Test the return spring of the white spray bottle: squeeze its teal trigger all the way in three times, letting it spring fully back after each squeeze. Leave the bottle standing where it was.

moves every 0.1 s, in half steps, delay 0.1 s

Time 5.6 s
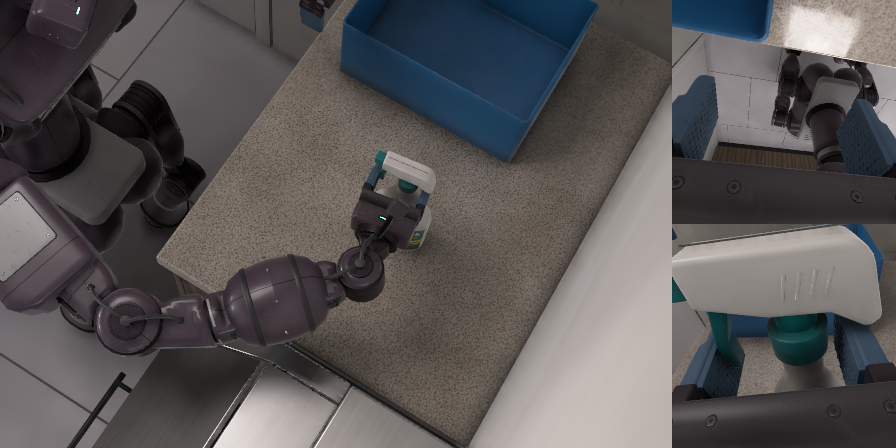C569 R541867414539500592592500461060e438872353 L511857486501600500448500415094e501827571

hold
hold
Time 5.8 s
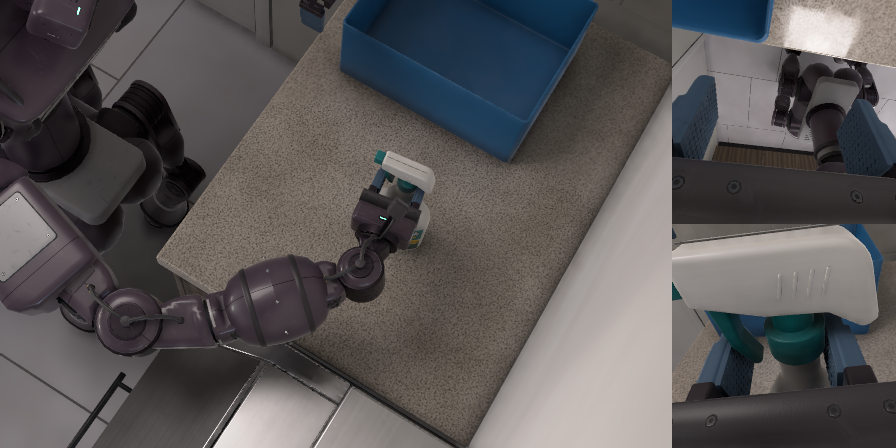C569 R541867414539501592592499461052e438872353 L511857486501600500448500415094e501827571

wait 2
R500498500502500500528
hold
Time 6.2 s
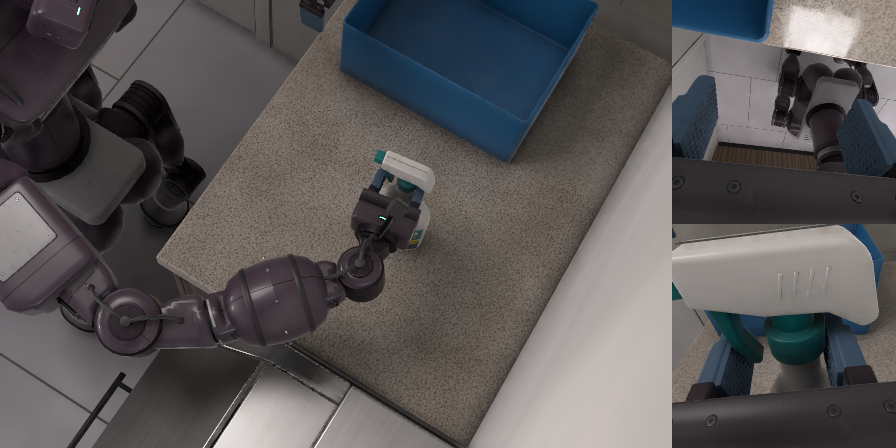C569 R541867414539500592592499461052e438872353 L511857486501600500448500415094e501827571

hold
hold
